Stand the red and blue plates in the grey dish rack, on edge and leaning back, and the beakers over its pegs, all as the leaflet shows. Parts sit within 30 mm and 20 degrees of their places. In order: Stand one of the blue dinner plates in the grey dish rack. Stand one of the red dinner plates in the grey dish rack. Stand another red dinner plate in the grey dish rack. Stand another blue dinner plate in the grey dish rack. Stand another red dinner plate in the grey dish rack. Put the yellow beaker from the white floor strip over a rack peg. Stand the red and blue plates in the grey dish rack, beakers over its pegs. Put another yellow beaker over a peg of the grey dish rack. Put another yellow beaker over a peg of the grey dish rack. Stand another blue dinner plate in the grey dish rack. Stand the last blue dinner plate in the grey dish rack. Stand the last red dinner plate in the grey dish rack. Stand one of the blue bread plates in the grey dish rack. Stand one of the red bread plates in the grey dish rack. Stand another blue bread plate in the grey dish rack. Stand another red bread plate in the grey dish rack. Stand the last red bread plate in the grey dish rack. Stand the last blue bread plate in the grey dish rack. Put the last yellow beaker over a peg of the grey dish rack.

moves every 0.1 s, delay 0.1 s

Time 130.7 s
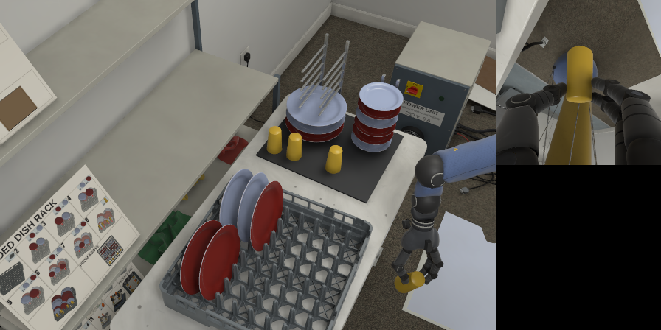C549 R619850447502591459597509523040t500469676i515532678m485532678e718735493

R461450468491502496500e462488515
R459453468491502496500e458489516
R456456468492501496500m500489497e453491514
R452461468493501497500e449492515
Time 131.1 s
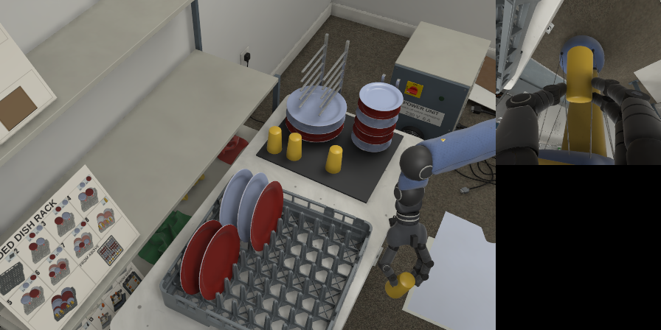C549 R603830434505586449598506520040t500469676i515532678m485532678e702730499

R448465468492500497500e443493513
R445470468492500497500e439496511
R442477469493500497500e436499508
R440484471494499497500
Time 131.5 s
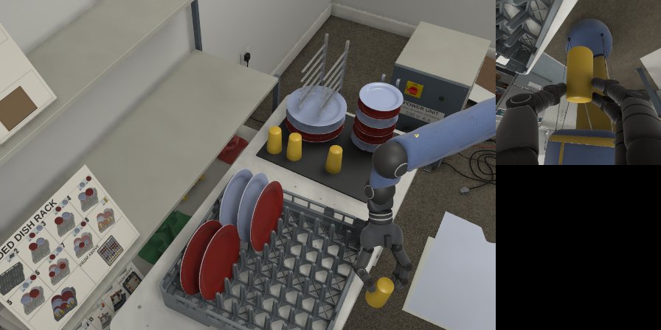C549 R583815421510581442598502519040t500469676i515531678m485532678e677726505

R438491473494498498500
R437498474495498498500
R438504477496498499500
R442509480496498499500e438510490
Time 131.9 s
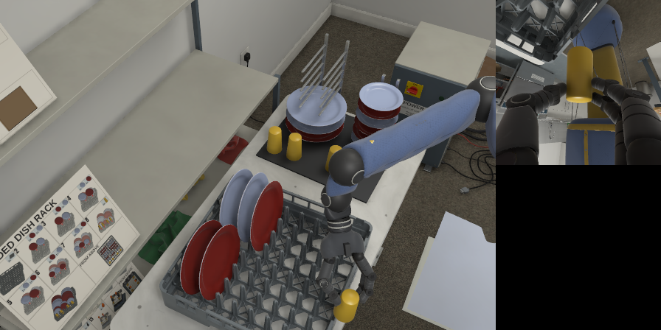C549 R557811410515575436598499522040t500469676i515531678m485532678e646728505

R450512484497498499500e445508489
R463511488e460506491
R476506492499499501500
R489503496
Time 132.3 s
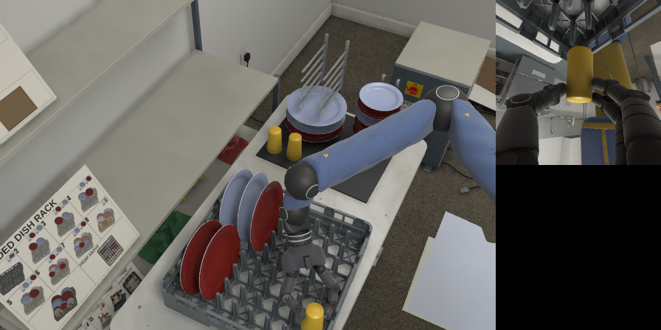C549 R536816403519572433597498525040t500469676i515531678m485532678e622731500

hold
hold
hold
hold
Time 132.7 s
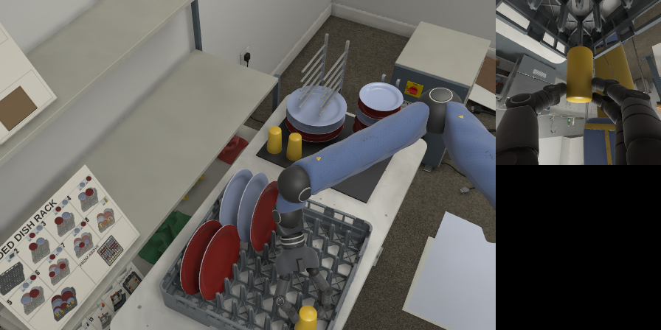C549 R533817403519571433597499526040t500469676i515531678m485532678e619732499

hold
R501499499
hold
hold
hold
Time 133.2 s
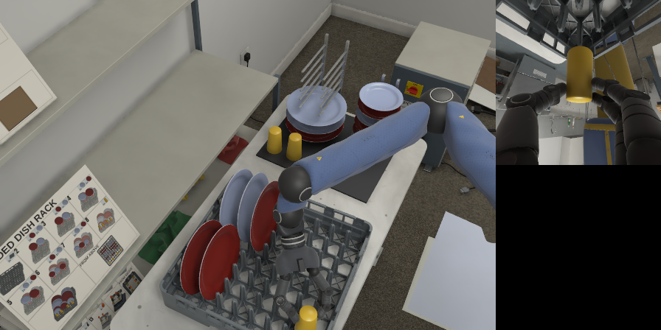C549 R534817403519572433597499526040t500469676i515531678m485532678e620732499

R499510498
R499522498
R500533498
R500537498
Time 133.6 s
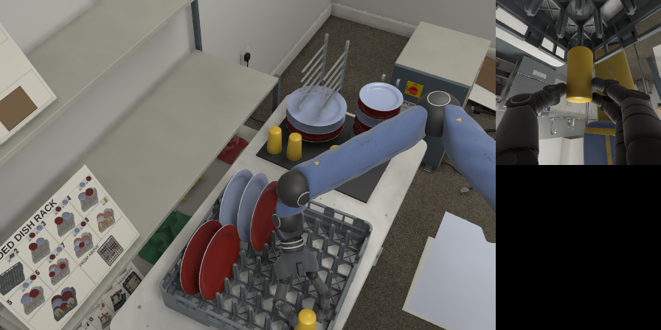C549 R533823403519571433597499526040t500469676i515531678m485532678e619735499

R500539499
R501537499
R501528499
R500517499
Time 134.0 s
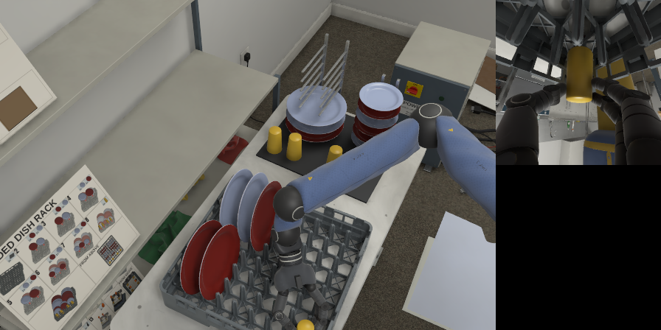C549 R533839402519571432597499526040t500469676i515531678m485532678e617744497

R500507498
hold
R500499499501500500500
hold
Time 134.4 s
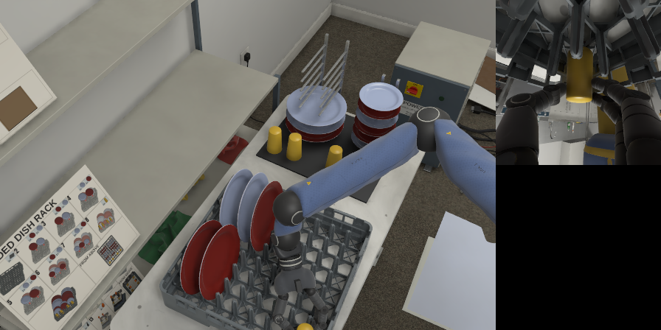C549 R533842402519571432597499526040t500469676i515531678m485532678e617747497

Rt500510497i500491498m500492498
Rt500503499i500497499m500497499
R500500498t500499500i500501500m500501500
R500499498t500498500i500502500m500502500
R500496499t500497500i500503500m500503500
R500486499t500496500i500504500m500504500
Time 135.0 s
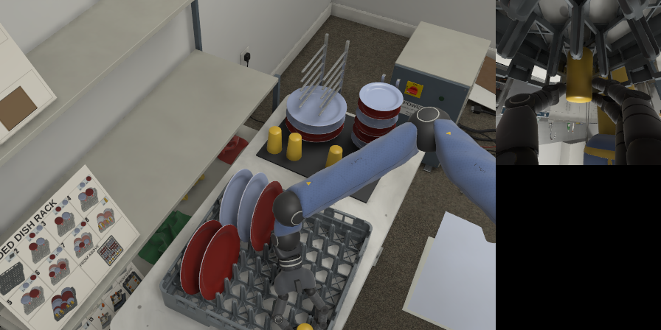C549 R533843402519572433597499526044t500467677i515533678m485533678e616747497

R501478502t500488500i500511500m500511500
R505473516502502500500t500483500i500516500m500516500e514479507
R509473533504505499500i500513500m500512500e525474510
R514479551505507499500m500507500e537474511
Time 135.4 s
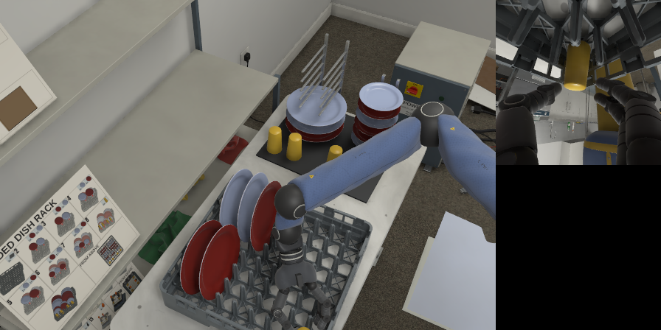C549 R534835405518573434597499525066t500455677i515543678m485544678e619742498

R518488561506508499500
R519492566507508499500
R518495566507507499500
R516496566507507499500
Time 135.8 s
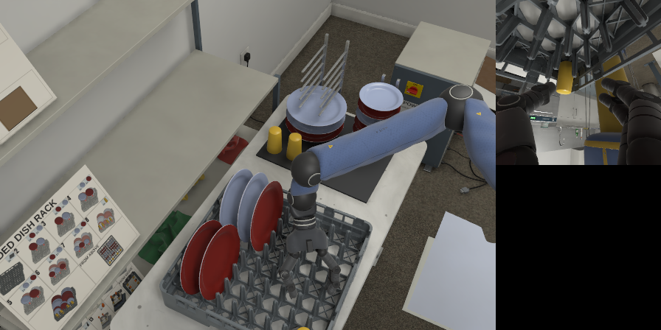C549 R541829430511578438599497513079t500448677i515550678m485550678e636732503

R516498566507507499500
R516498567507507499500e524483504
R517498567507507499500
R516499566508507499500e517481501
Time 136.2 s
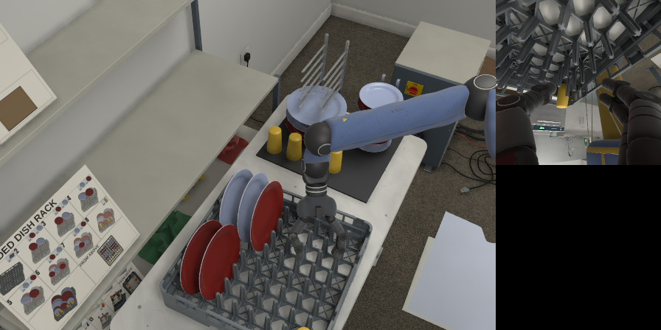C549 R547828458505583444600495502080t500448677i515550678m485550678e649725505

R516500566508507499500e509466499
R515499567507507499500e504463498
R515499567507507499500e503476498
R516501566508507499500
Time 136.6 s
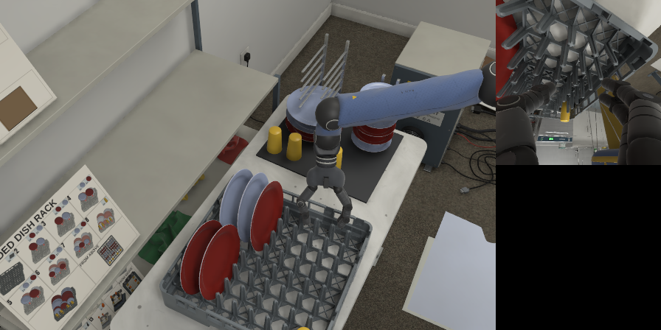C549 R554828487500587451599495491080t500448677i515550678m485550678e655713505

R516500567508508499500
R516500567508508499500
R516501567508507499500
R516501567508508499500
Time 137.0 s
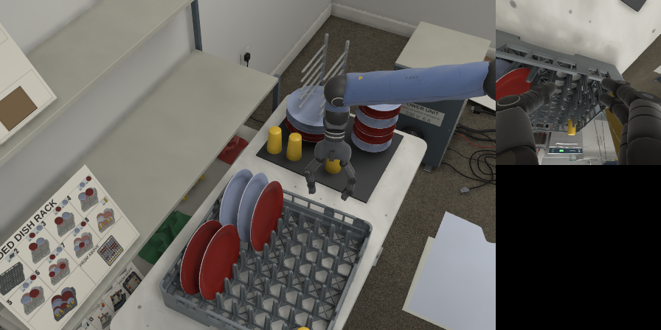C549 R560829516496591460598495479080t500448677i515550678m485550678e657710505

R516501566509508499500
R517502566509508499500e488502500
R517502565509508499500
R515502559508508499500
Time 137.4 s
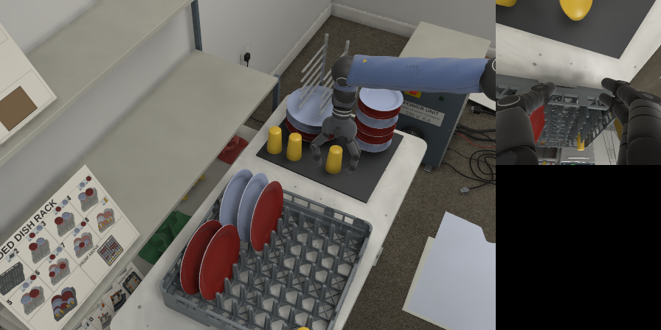C549 R567830545493595470595497468080t500448677i515550678m485550678e655710505

R513502551508507499500
R509501538507506499500
R506500525505504499500
R503499511
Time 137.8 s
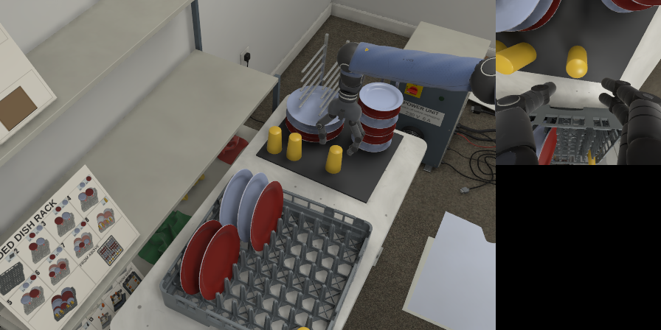C549 R572831567491597479591499458080t500448677i515550678m485550678e650712505

R501499503
hold
hold
hold
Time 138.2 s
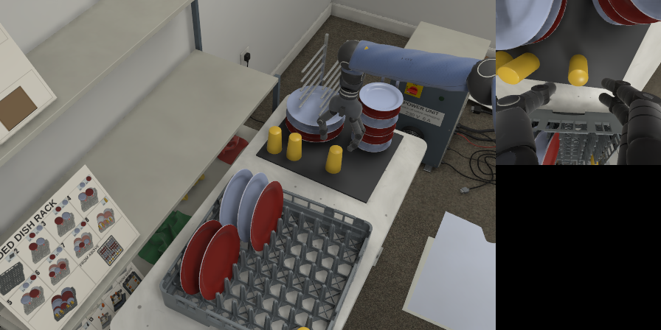C549 R573832571491598481590500457080t500448677i515550678m485550678e649713504

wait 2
R500497497
hold
R500498498
hold
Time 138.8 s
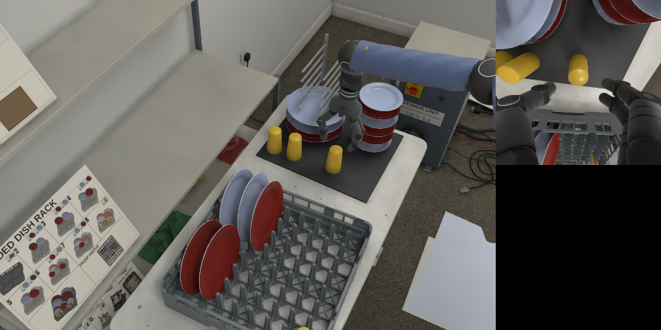C549 R573832571491598481590500457080t500448677i515550678m485550678e650712504

hold
R499509498t500505500i500495500m500495500
R498519498
R498527498t500505500i500495500m500495500
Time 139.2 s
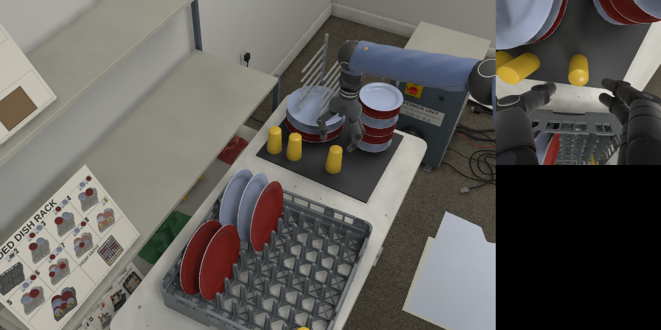C549 R573833571491598481590500457078t500449677i515550678m485550678e649713505

R499525499t500505500i500495500m500495500
R500521498t500505500i500495500m500495500
R500513498t500505500i500495500m500495500
R500505497t500505500i500495500m500495500
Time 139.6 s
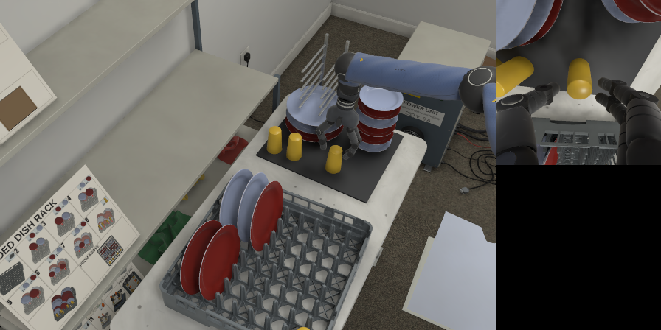C549 R572844571491598481590500457065t500456677i515543678m485543678e646720505

Rt500505500i500495500m500495500
Rt500505500i500495500m500495500
Rt500505500i500495500m500495500
Rt500505500i500495500m500495500
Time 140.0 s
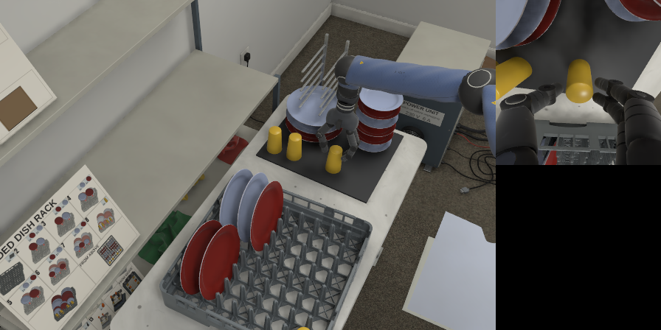C549 R572846571491598481590500457053t500462677i515537678m485537678e646721505

Rt500505500i500495500m500495500
Rt500505500i500495500m500495500
Rt500505500i500495500m500495500
Rt500500499i500500499m500495500
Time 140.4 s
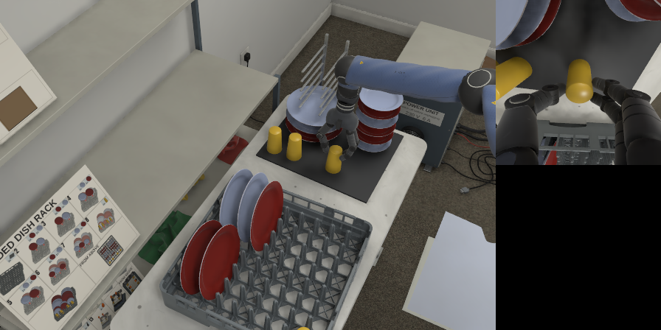C549 R572846571491598481590500457042t500468677i515533678m485531678e646721505

Rt500499500m500495500
Rt500507498i500494499m500496499
Rt500515497i500490498m500493498
Rt500519494i500487497m500490496
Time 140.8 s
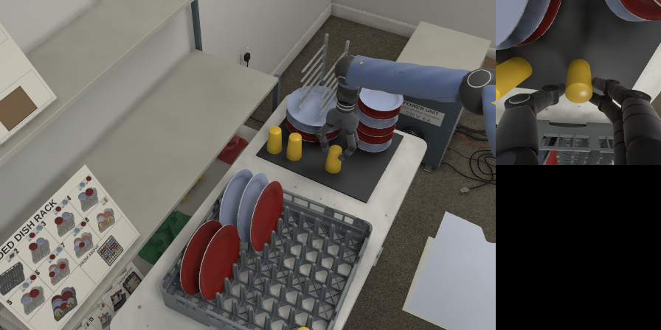C549 R572846571491598481590500457040t500467677i515532678m485528678e646721505

Rt500512497i500491498m500493498
Ri500490498m500492498
hold
R500497498
R500489498
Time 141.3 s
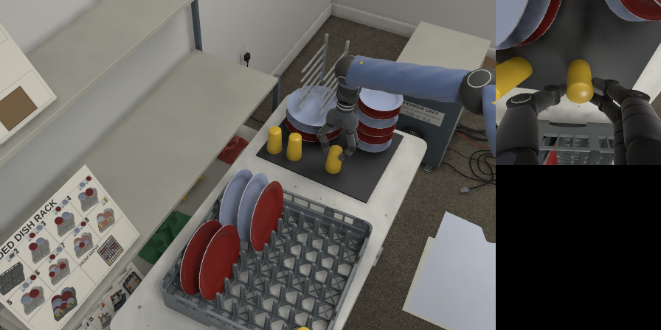C549 R572846571491598481590500457038t500470677i515531678m485529678e646721505

R500479495
R497469481500497500500
R494465466500494500500
R490464452500492500500i500489497
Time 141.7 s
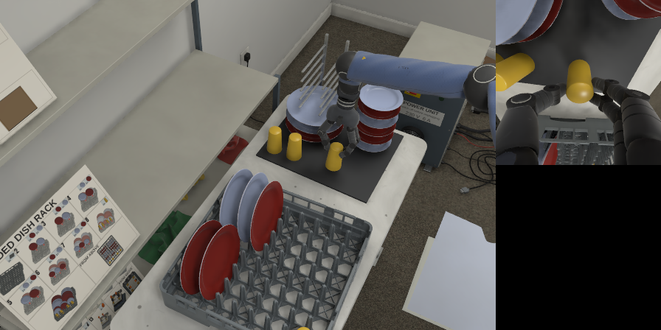C549 R572839568491598481591500458038t500470677i515531678m485529678e650716505

R488465443500490500500t500514496i500488497m500490497
R487467439499489500500t500515495i500487496m500489496
R487469438499489500500t500516495i500486496
R487474436499490500500m500489497
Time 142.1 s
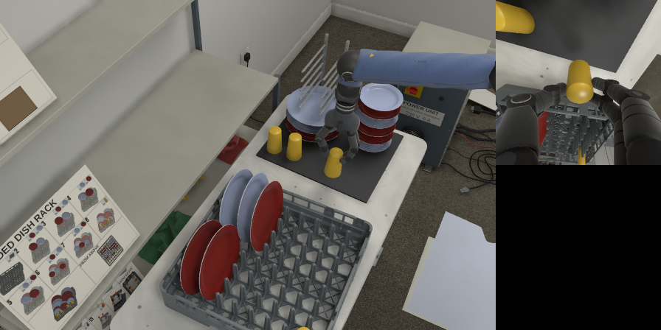C549 R567825546493598482596501471037t500470676i515531678m485528678e662706504

R487477435498490500500
R488481434498490500500
R487484432498490500500e497493499
R487488431499491499500e494493499
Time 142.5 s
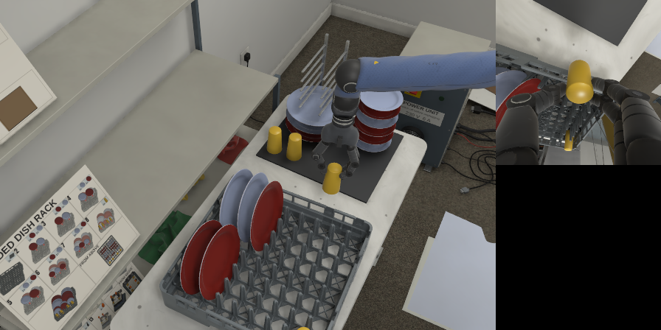C549 R563816520496598481599501485037t500470676i515531678m485528678e667701503

R487490431499491499500e489494499
R487492431498491500500e488499500
R487494431498491500500e484498500
R488497431499491500500
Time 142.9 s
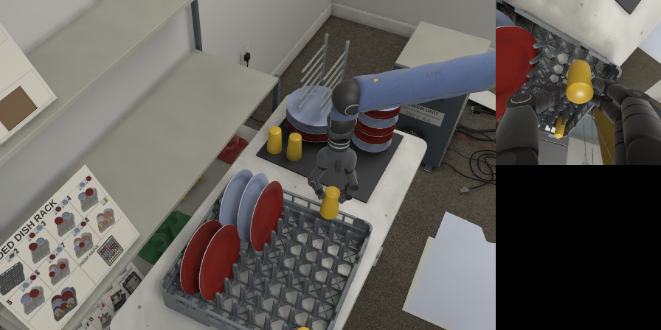C549 R558812492499598481600500498037t500470676i515531678m485528678e664698503

R487498430499491500500
R487500430498490500500
R487501430498490500500e466501498
R486504431499490500500e461501497
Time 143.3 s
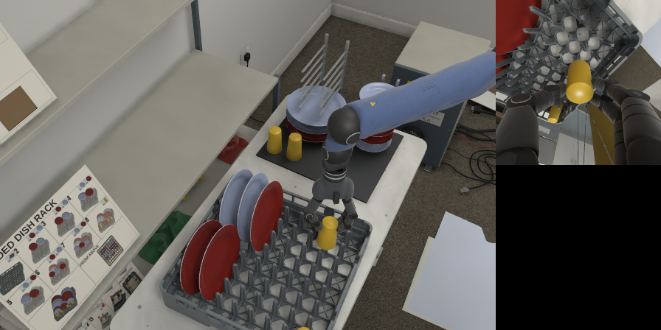C549 R553811463502598480599500511037t500470676i515531678m485528678e654697502

R486506432499489500500e458503496
R487507438499490500500e458506495
R489507447499491500500e463507495
R492506460499493500500e472507496
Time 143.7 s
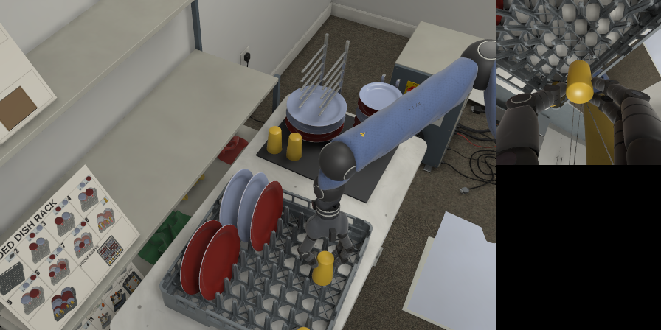C549 R548814436505598481597500526037t500470676i515531678m485528678e636697500

R495505473499495500500e481507497
R497502486e493505500
Re500502501
hold
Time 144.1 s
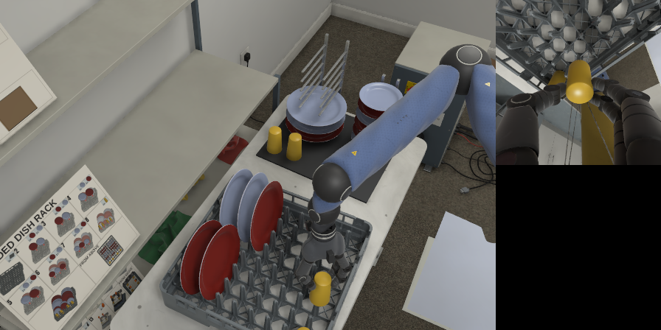C549 R546816425507598481594500533037t500470676i515531678m485528678e626699498

hold
R498506500
R498516501
R498528501
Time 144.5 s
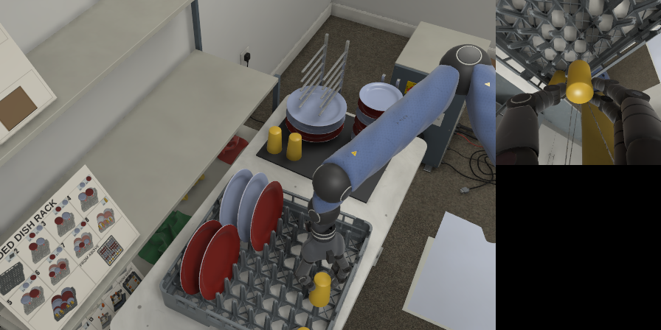C549 R545817425507598480594500533037t500470676i515531678m485528678e625699498

R499536500
R500540499
R501537499e496526502
R501528498e497518501
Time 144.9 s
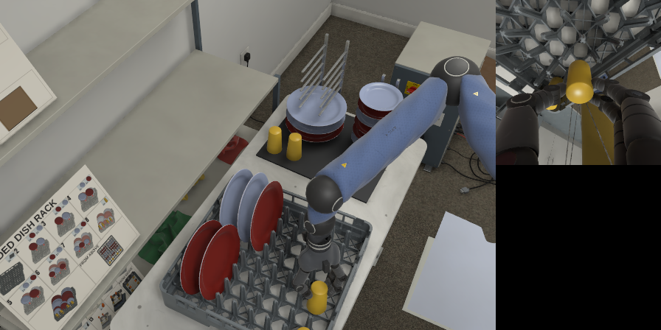C549 R545832425507598480594500533037t500470676i515531678m485528678e622709499

R500518498e500512502
R500509498e500506501
Re502504501
hold
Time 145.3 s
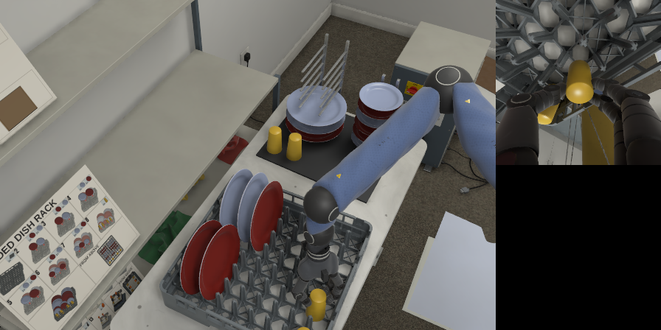C549 R545841425507598480594500533037t500470676i515531678m485528678e621715499

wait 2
R500499499
hold
R500499500
hold
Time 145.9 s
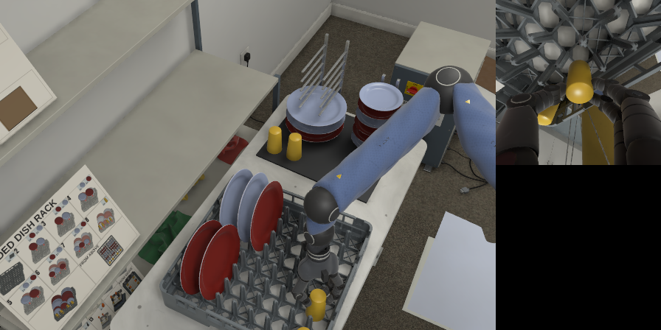C549 R545841425507598480594500533037t500470676i515531678m485528678e621715499

hold
hold
R500500498t500508498i500493498m500495499
Rt500501500i500499500m500499500
R500499499t500498500i500501500m500501500
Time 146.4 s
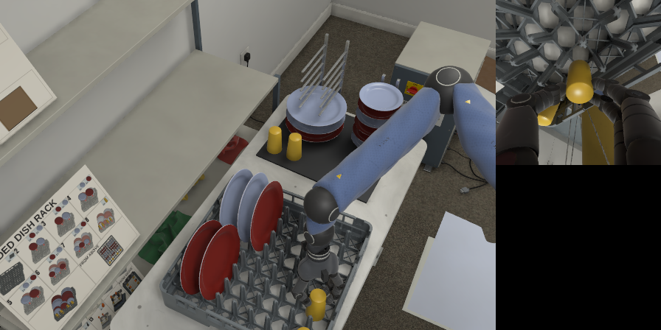C549 R545841425507598480594500533038t500469677i515532678m485529678e621715499

R500495499t500497500i500503500m500503500
R500486499t500497500i500504500m500504500
R501477502500502500500t500492500i500508500m500509500
R502471517500509500500t500485500i500515500m500516500
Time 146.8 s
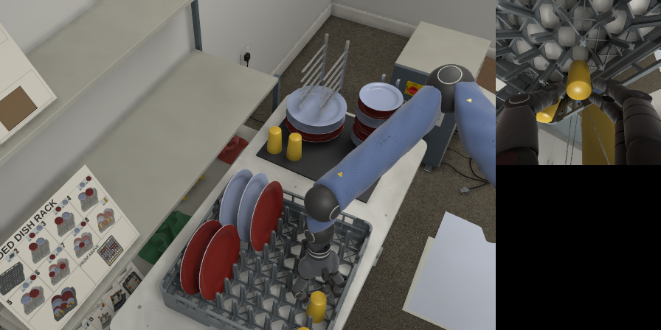C549 R545838426506598480594500533046t500465677i515535678m485532678e621714499

R504471534500516500500t500486500i500512500m500515500e539485508
R505478551500523500500e548490509
R506487559500527500500m500504500e550498508
R505492566500528500500e548502506
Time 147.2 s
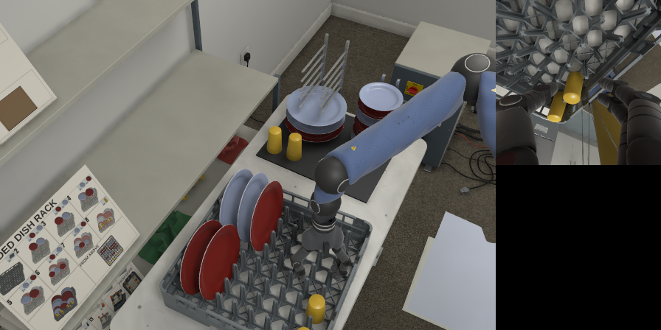C549 R546828442501598479600500507074t500451677i515548678m485548678e636708502

R502493569500526500500
R500495570500524500500
R499498570501522500500
R498499571501521500500e519504501
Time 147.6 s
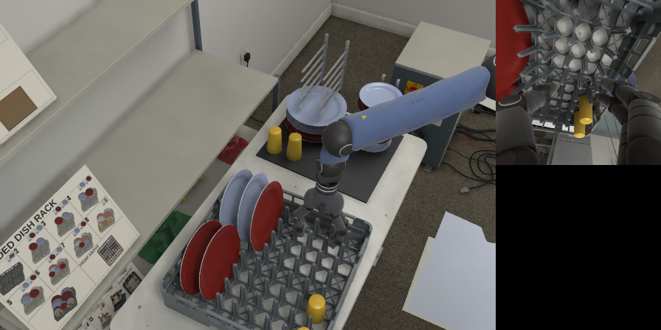C549 R547826471494598479596500471075t500450677i515548678m485548678e654709504

R497499571501519500500e509502500
R497500571502518500500
R496502570502517500500
R495502570501517500500
